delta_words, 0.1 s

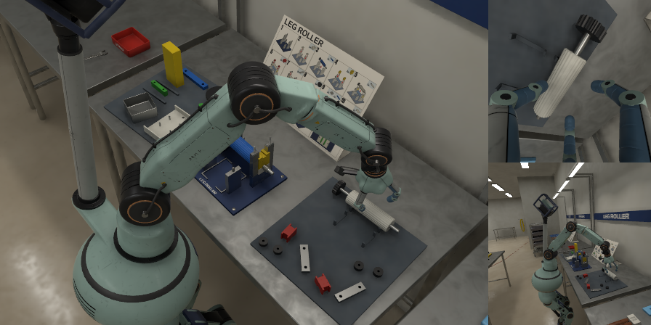R 358 1134 870, 18 97 17, 70 -25 67, 75, tips 0 -46 147, 39 23 147, -39 23 147. Base. Camera 2076, 0 75 66, 100 0 0

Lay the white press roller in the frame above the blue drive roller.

R down 5 tipaway 0 open 1t500500501i500500500m500500500
